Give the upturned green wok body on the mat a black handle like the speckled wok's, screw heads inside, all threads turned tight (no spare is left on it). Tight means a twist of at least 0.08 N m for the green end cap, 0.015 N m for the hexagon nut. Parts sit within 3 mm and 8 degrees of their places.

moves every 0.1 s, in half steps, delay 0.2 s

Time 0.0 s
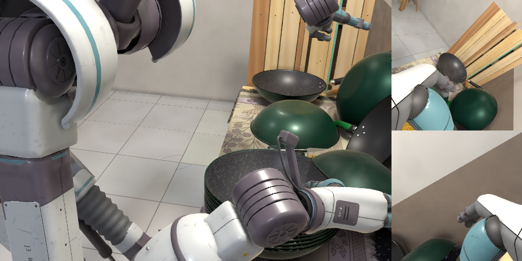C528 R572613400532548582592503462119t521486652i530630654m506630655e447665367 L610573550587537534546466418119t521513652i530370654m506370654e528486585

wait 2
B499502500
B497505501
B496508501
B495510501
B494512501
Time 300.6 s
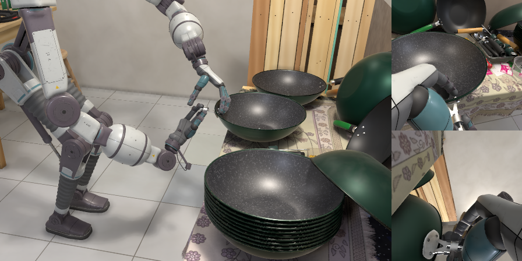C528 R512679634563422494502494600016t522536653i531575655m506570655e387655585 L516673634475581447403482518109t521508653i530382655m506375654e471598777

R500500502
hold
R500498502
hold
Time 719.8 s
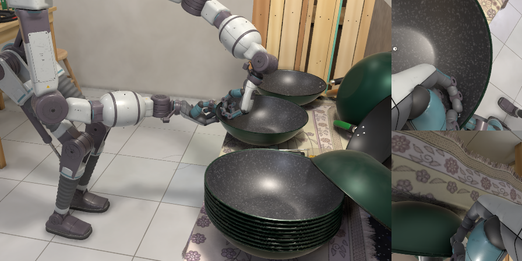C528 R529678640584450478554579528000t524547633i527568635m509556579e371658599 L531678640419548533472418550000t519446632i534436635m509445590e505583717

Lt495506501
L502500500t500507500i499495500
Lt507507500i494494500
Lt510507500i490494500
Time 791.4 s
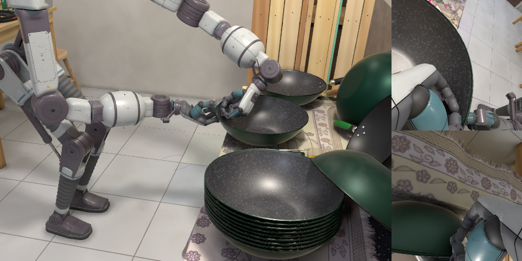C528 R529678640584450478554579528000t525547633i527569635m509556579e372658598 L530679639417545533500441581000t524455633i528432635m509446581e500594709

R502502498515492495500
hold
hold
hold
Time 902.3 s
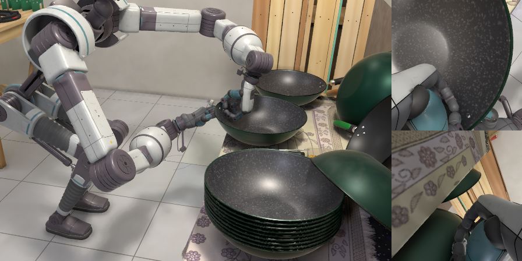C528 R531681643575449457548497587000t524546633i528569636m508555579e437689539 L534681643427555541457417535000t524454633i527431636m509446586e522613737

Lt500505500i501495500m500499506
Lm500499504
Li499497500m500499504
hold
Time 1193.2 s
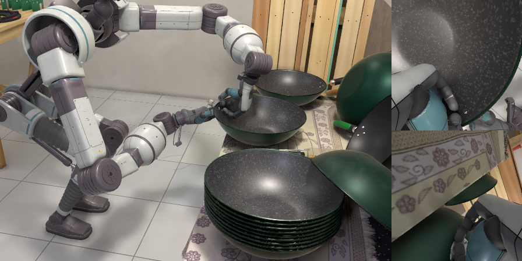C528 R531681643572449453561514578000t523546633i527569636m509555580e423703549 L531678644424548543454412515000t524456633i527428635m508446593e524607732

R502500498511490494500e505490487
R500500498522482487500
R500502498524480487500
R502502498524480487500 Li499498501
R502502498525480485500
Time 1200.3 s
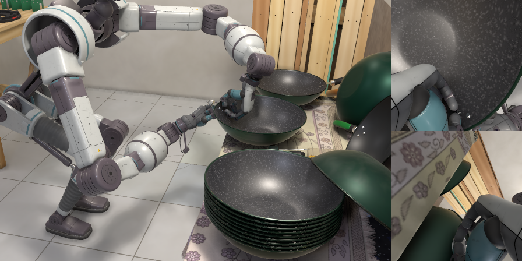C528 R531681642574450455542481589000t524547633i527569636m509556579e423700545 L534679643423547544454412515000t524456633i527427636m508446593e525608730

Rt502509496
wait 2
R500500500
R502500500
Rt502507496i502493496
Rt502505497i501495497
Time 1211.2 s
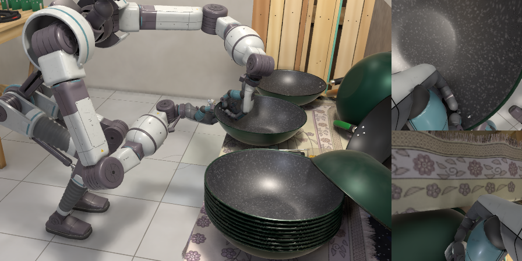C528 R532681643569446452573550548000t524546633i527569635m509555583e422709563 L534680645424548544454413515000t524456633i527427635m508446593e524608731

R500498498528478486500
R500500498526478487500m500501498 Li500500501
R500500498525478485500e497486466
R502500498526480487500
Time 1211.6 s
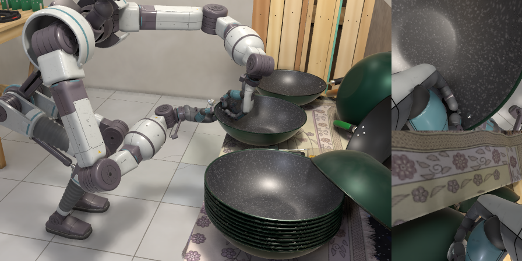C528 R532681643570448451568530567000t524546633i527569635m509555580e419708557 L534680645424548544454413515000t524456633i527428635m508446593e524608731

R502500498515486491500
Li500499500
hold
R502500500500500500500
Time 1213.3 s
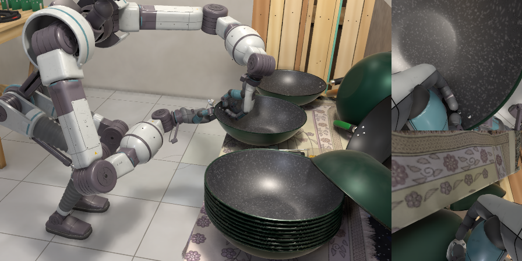C528 R529681643572447456567537565002t524542633i527575635m508554591e418707555 L534679644424547544454412515000t524456633i527427636m508446593e525608730

R493498497472514514500
R495496497472514514500m500500501e510500510
R495496497473512516500
R495494495473508518500
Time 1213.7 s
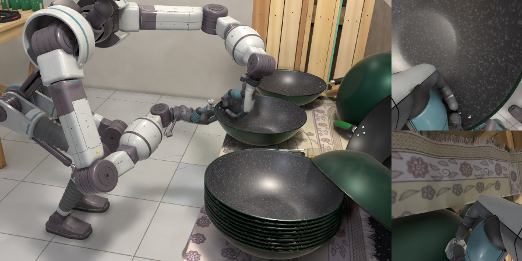C528 R528681643574446460567555550002t524542633i527575635m508555593e419707557 L534679644424547544454412515000t524456633i527427636m508446593e525608730

R495494493473506520500
R494492491474506522500
R495492493474508522500
R497492495475508519500e522496508
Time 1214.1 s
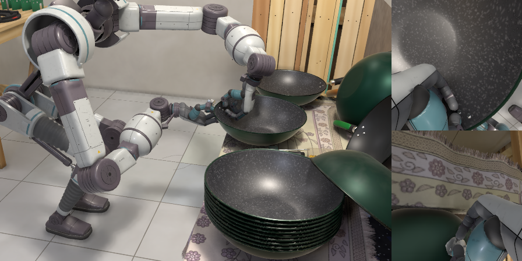C528 R527680642581450468559575531002t524542633i527575635m508554593e421706557 L534679644424547544454412515000t524456633i527427636m508446593e525608730

R499492494475508519500e527496511
R501492494475510517500
R502494498484508509500
R502498500
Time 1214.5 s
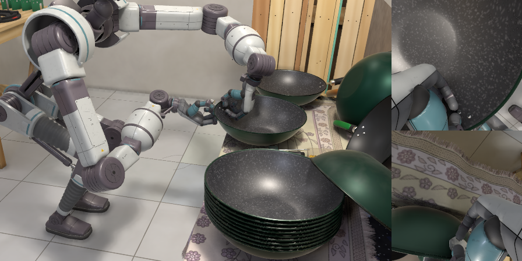C528 R526679641586456473548587512002t524542633i527575635m508554593e426706559 L534680644424547544454412515000t524456633i527427636m508446593e525608730

hold
hold
R504500497498502500500t500502500i500498500
R507496496495504503500i500498499
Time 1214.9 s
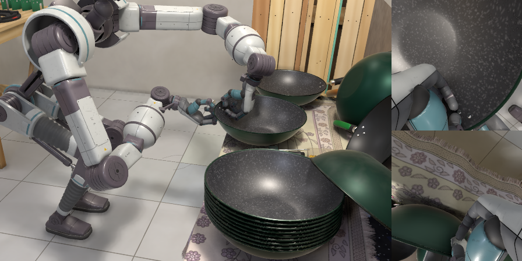C528 R526678641586457473547588509002t524542633i527575635m508554593e427706560 L534679644424547544454412515000t524456633i527427636m508446593e525608730

R507496496t501504499i501496499m500500497
R506498499t500499500i500499500m501500500
R504498499t500501499i500498499m500500499
R502498500t500499501i500501501m500500502
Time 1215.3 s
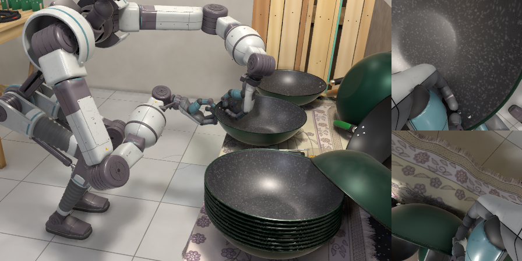C528 R528678640586457472546589506000t524545633i527572635m508554591e428706561 L534679644424547544454412515000t524456633i527427636m508446593e525608730

hold
hold
Rt500501500i500499501
Rt500505500i500496501
Ri500495500
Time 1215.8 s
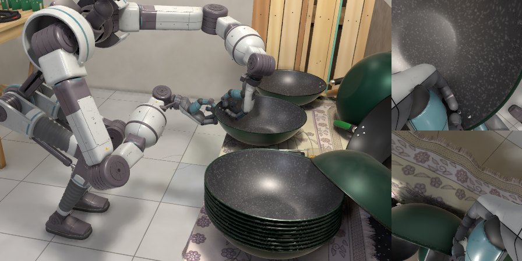C528 R528678640586457472546589506000t524544633i527572635m508554593e428706561 L534679644424547544454412515000t524456633i527427636m508446593e525608730

Rt500505500i500495500
Rt500501499i500499499
Rt501503497i501496497m500500498
Rt501505496i501494496m500499496
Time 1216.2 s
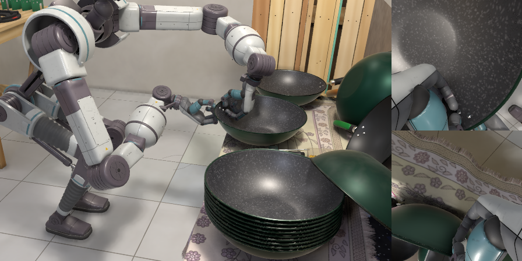C528 R528678640586457472546589506000t524547634i527570636m508554593e428706561 L534679644424547544454412515000t524456633i527427636m508446593e525608730

hold
Rm500500496
Rm500500496
Rm500500496
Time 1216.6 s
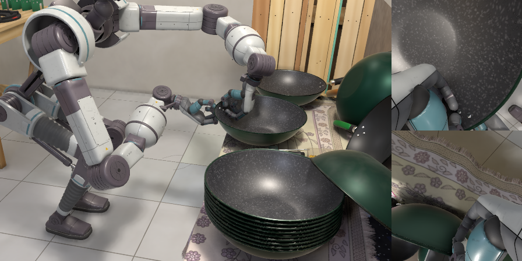C528 R528678640586457472546589506000t525547633i527570635m509554589e428706561 L534679644424547544454412515000t524456633i527427636m508446593e525608730

Rm500500496
hold
Rm500500496
hold
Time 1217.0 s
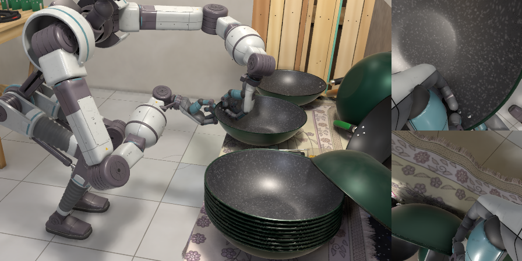C528 R528678640586457472546589506000t525547633i527570635m509554584e428706561 L534679644424547544454412515000t524456633i527427636m508446593e525608730

R500498500m500500496
hold
Rm500501498
R500498500
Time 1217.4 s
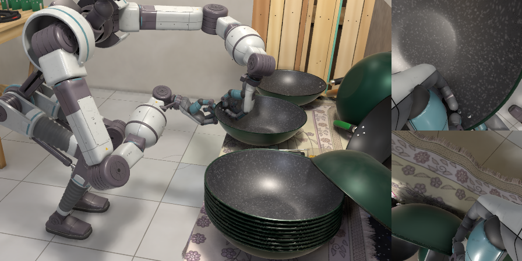C528 R528678640586457472546589506000t525547633i527570635m509555579e428706561 L534679644424547544454412515000t524456633i527427636m508446593e525608730

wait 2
R500498500513492493500
R500498500526486489500
R500500498530484488500 L500500500
R500500498530482488500
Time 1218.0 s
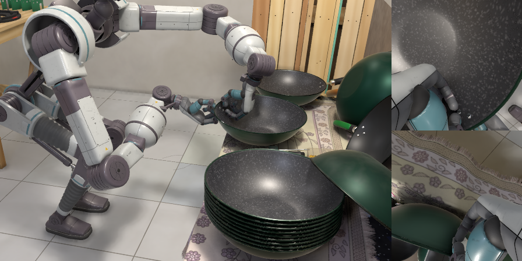C528 R528678640586456472548587513000t525547633i527570635m509555579e426705558 L534680644424547544454412515000t524456633i527427636m508446593e525608730

R500500498530482486500e478490460
R500500500530484486500
R500500500530484486500
R500500500528484488500
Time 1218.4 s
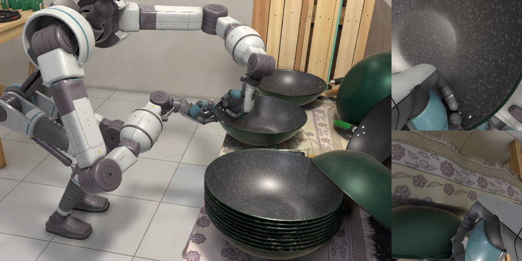C528 R528677640584454472554573541000t525547633i527570635m509555579e420704551 L534680644424547544454412515000t524456633i527427636m508446593e525608730

R498500498517488493500
hold
hold
hold
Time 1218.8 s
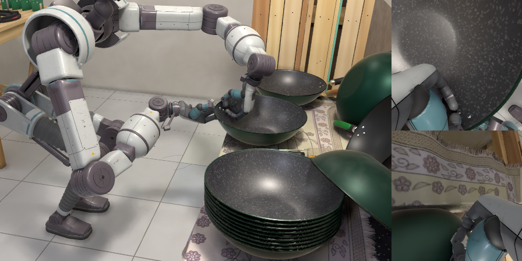C528 R528678640584453472554564554000t524547633i527570636m509555579e416704547 L534680644424547544454412515000t524456633i527427636m508446593e525608730

hold
R502498500t500503499i501497499
R502498502500502500500t500500501i500499500
R498500502491506504500t500499500i500501500
R496502501481510508500
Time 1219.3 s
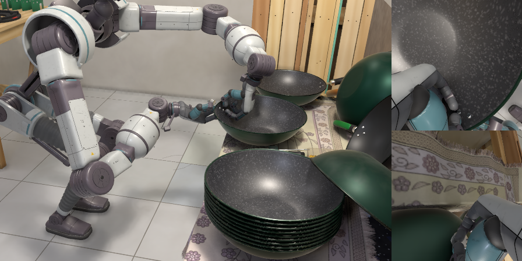C528 R528678640583453472555565553000t524547633i527570636m509555579e417704548 L534680644424547544454412515000t524456633i527427636m508446593e525608730

R495502503475514509500t500498500i500502500
R495502503472516512500t500497500i500503500m500500501e526504527
R496502501470516514500t500496500i499504500m500499507
R498500502470516514500t500497500m500500507
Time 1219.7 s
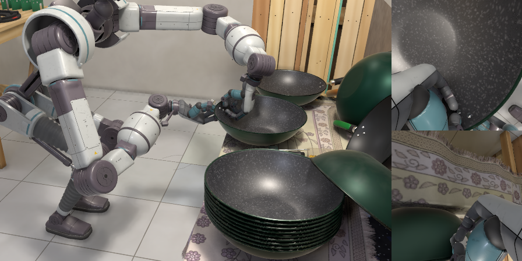C528 R527678640585454473553578534000t524545633i527572636m509555579e420705552 L534679644424547544454412515000t524456633i527427636m508446593e525608730

R500502502470518514500m500500507
R500500500472516512500m500500507
R500500500483510507500m500500506
R500500500495504503500m500500503
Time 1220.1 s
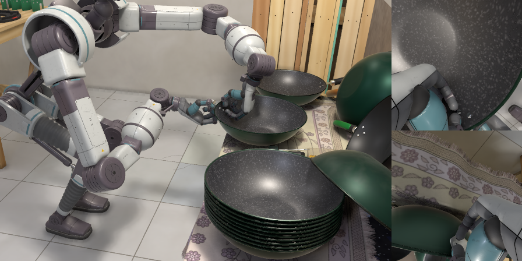C528 R527678641586457473547587510002t524542633i526575636m509554589e425706559 L534680644424547544454412515000t524456633i527427636m508446593e525608730

Rm500500502
Rm500500502
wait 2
R506498499494504501500t500501499i500499499
R509496496489508504500t500503499i500497499m500500498
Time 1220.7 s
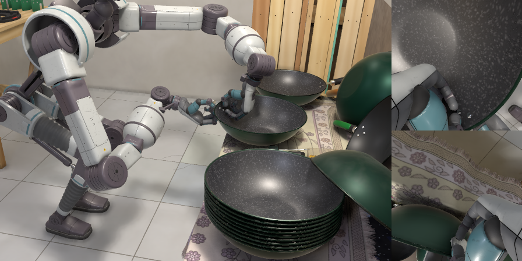C528 R527678641586457473547588509002t524542633i526575636m509554593e426706560 L534680644424547544454412515000t524456633i527427636m508446593e525608730

R507496496491506504500t500501500i500499500m500501500
R504496499t500502499i500497499m500500499
Rt501504498i501496498m500500496
Rt500499500i500499500m500500501
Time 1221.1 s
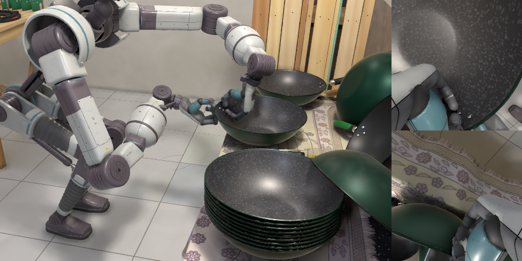C528 R528678640586457472545589502000t524544633i527573635m509555592e428706562 L534680644424547544454412515000t524456633i527427636m508446593e525608730

R502500500t500499501i500501501
Rm500500503
Rt500500501i500500501
Rt500504501i500496501
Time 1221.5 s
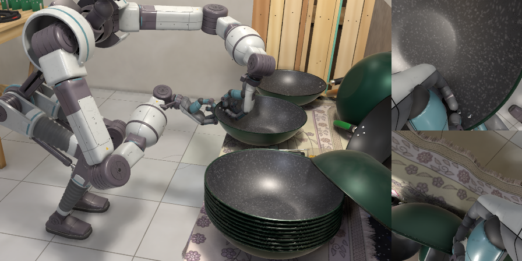C528 R528678640586457472545589502000t524544633i527572635m509554593e428706562 L534679644424547544454412515000t524456633i527427636m508446593e525608730

Rt500505501
Rt500505500i501495500
Rt500500499i500499499
Rt500503497i500496497m500500499
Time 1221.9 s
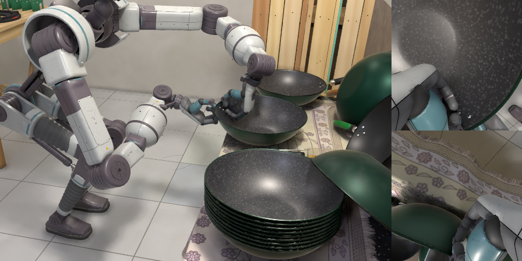C528 R528678640586457472545589502000t524547634i527570636m509554593e428706562 L534680644424547544454412515000t524456633i527427636m508446593e525608730

Rt501505496i501494496m500499496
Rt501507496i502493496
Ri501493497m500500496
Rm500500496
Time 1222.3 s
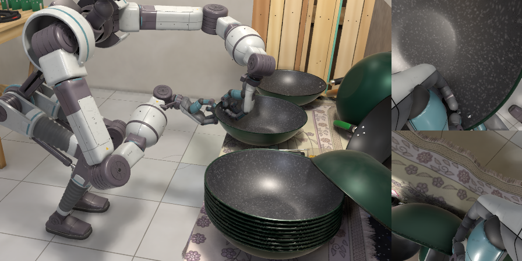C528 R528678640586457472545589502000t524547633i527570635m509554590e428706562 L534680644424547544454412515000t524456633i527427636m508446593e525608730

Rm500500496
Rm500500496
hold
R500498500502498500500m500500496
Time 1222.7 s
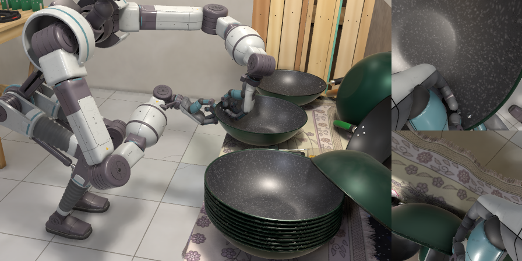C528 R528678640586457472545589502000t524547633i527570635m509554585e428706562 L534680644424547544454412515000t524456633i527427636m508446593e525608730

R500498500511494496500
R500500500521488492500m500500496
R500500500526486489500e481494467
R498500500526486489500m500501498
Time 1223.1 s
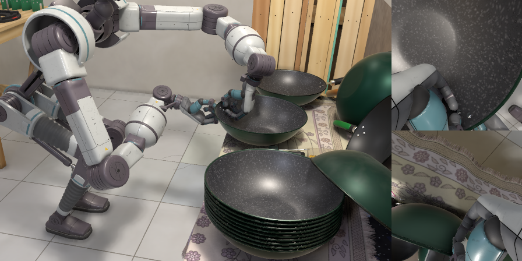C528 R528678640586457472548587512000t524547633i527570635m509554581e426706560 L534680644424547544454412515000t524456633i527427636m508446593e525608730

R500500500526486489500
R500500500526484489500
R500498498526484487500
R500498500524486489500
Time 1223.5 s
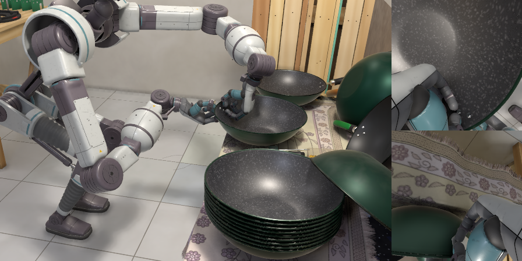C528 R528678640585455472553576536000t523547633i527569635m509555579e422705554 L534680644424547544454412515000t524456633i527427636m508446593e525608730

R500500500515492493500
hold
hold
hold
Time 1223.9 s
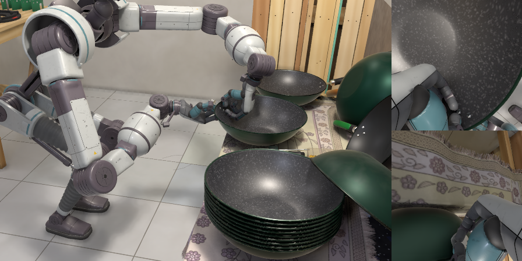C528 R528678640584453471555570546000t523547633i527569635m509555579e418705551 L534680644424547544454412515000t524456633i527427636m508446593e525608730

hold
Rt501503498i501497498
Rt500499500i500499500
Ri500501500
Rt500499500
Rt500498500i500502500
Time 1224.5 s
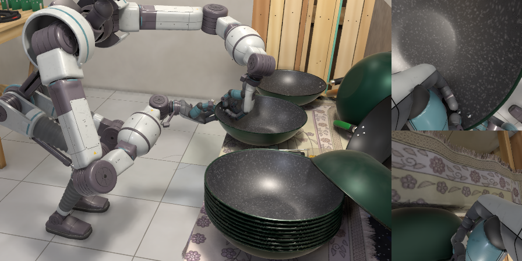C528 R528678640584453472555570546000t523546633i527569635m509555579e418705550 L534680644424547544454412515000t524456633i527427636m508446593e525608730

Rt500498500i500502500
Rt500497500i499505500
R500500500i499505500
Rt500498500i499505501
hold
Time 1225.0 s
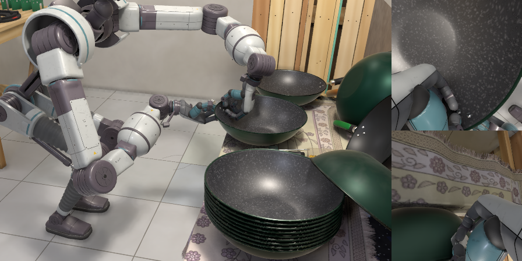C528 R528677640584453472555570546000t523543633i527573635m509555579e418705550 L534680644424547544454412515000t524456633i527427636m508446593e525608730

R500500500493502504500
R496502501481510508500e519500513
R495502503474514511500i500499500m500499504
R495502503470516514500m500500507
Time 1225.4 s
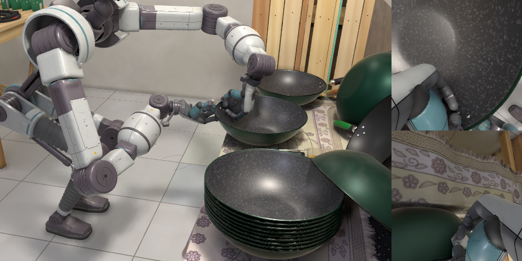C528 R528678640584454472554576536003t523542633i526576636m509555579e420704551 L534680644424547544454412515000t524456633i527427636m508446593e525608730

R496502503470518514500t501500500m500501509
R498500502470518512500m500500508
R498500502476514511500m500500507
Rm500500503
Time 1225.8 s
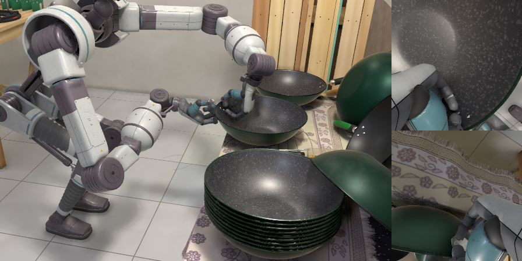C528 R527678641586456473548587512002t524542633i527575636m509555589e425706558 L534680644424547544454412515000t524456633i527427636m508446593e525608730

Rm500500502
Rm500500501
hold
R504500499496502501500i500499499
R508498498491508504500t501503499i501497499m500500499
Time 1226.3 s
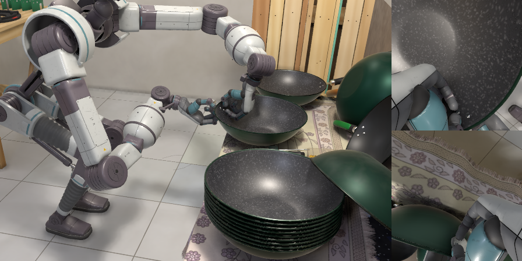C528 R527678641586457472547588509002t524542633i527575636m509554592e426706561 L534679644424547544454412515000t524456633i527427636m508446593e525608730

R508496498491510504500t500501500i500499500m500500501
Rt500503499i500498499m500500499
R502500500t500499500i500500501m500500501
hold
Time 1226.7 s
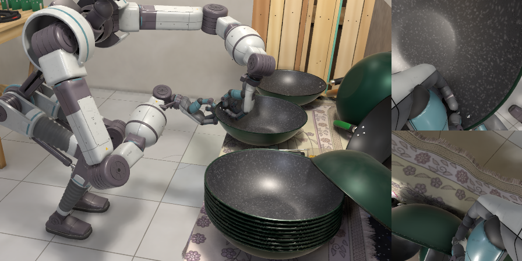C528 R528678640586458471545589502000t524544633i527573635m509554592e428706564 L534680644424547544454412515000t524456633i527427636m508446593e525608730

Rt500499501
R500500500498502502500t500503501i500497500
R502498500496502503500t500505501i501495500
R504498499496502501500t500505500i501495500
R502498500496502501500t500505500i500500499
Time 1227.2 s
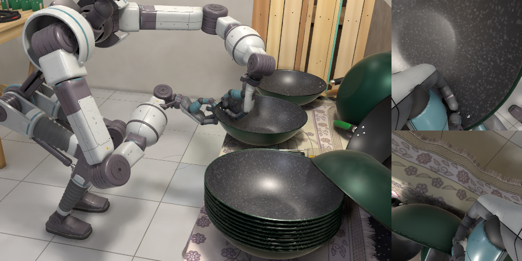C528 R528678640586458470544590501000t524545634i527572636m509554593e429706564 L534680644424547544454412515000t524456633i527427636m508446593e525608730

Rt500500499i500499499
R502498500t500502498i500496498m500500499
Rt500503497i501492497m500499496
Rt500505497
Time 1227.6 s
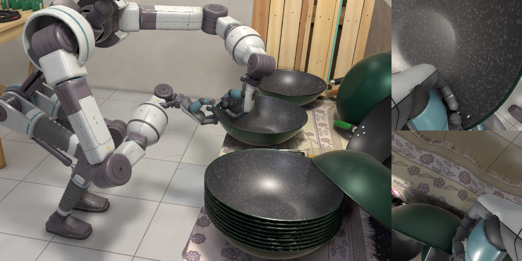C528 R528678640586458470544590499000t525548633i527571636m509554593e429706565 L534679644424547544454412515000t524456633i527427636m508446593e525608730

R500498500507496496500t500503498i501495498m500500496 L500500500
R500498500519490492500i501496498m500500496e489496478 Li500501499
R498500500526486489500m500500496
R498500498528484488500m500500496
